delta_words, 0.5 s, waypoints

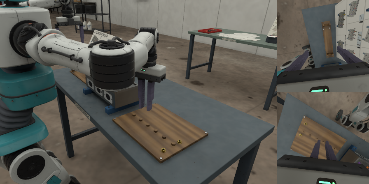R 31 386 687, 0 100 0, -85 0 53, 22. L -409 289 1278, 0 100 0, 80 0 59, 128. Base. Camera 504, 0 43 90, 100 -1 0

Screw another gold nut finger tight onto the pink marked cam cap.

R right 61 down 71 near 116 ccw 32 L right 0 tipaway 0 B500500500
